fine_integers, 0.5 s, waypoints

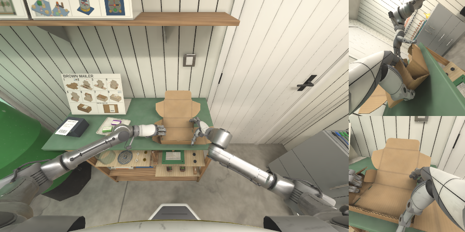R 559 -102 70, 14 53 -84, 99 -9 11, 104, tips 7 -27 123, 24 128 124, 8 131 123, -13 128 122. L 556 96 49, 41 -40 -82, 2 91 -42, 52, tips 13 -15 134, 25 -84 135, 6 -82 135, -11 -78 131. Base. Head 0 48. Camera 133 1 695, 67 0 -74, 0 -100 0
55899,-10174,7004,-19975,-18909,-6961,10370,688,-2726,12303,2427,12797,12403,817,13100,12305,-1283,12844,12242,55637,9583,4907,-952,26539,-5980,5198,1270,-1487,13426,2486,-8404,13547,614,-8206,13540,-1115,-7827,13148,0,0,0,0,8366

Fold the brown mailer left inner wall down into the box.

55734,-10336,6806,-19939,-18916,-6989,10370,600,-2331,12706,2423,12453,12602,618,12777,12468,-1164,12426,12499,55671,9560,4888,-949,26537,-5982,4861,1286,-1781,13414,2444,-8331,13547,612,-8211,13536,-1117,-7814,13146,2,-8,-1,1,8363
